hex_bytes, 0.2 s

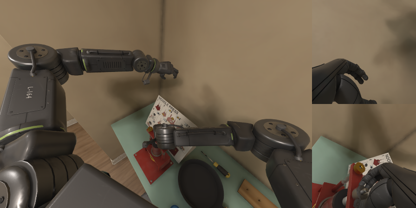R 5 512 272, -1 100 0, -18 -1 98, 22, tips 12 22 104, 19 57 105, 4 56 105, -9 36 47, -18 35 42. L 73 293 508, 27 79 55, -96 27 8, 41, tips 12 -13 105, 20 -66 106, 5 -66 105, -8 -34 55, -18 -33 50. Base. Camera 800, 0 70 71, 100 0 0

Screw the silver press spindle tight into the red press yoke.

7FF8048018077F84D4B597E67998148048358077FE83580D8008008008008008008008008008008008007F4800800800800800800800800800800800800800800800800800800
